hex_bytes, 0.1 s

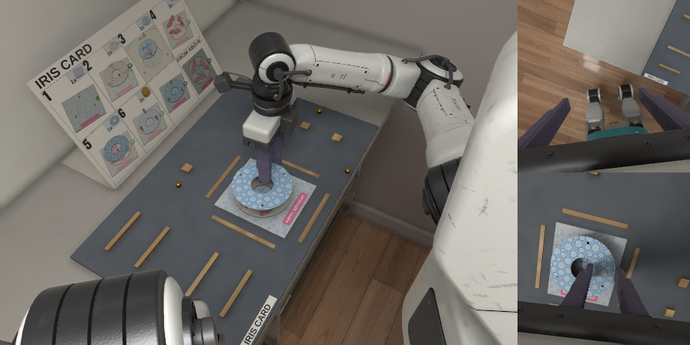R 7 671 562, -1 100 0, 42 1 91, 40. L -65 448 60, 0 100 0, 1 0 100, 128. Base. Camera 718, -2 77 63, 100 2 0

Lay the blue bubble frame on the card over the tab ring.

7FF804809800800800B19800800800800800800000800800800
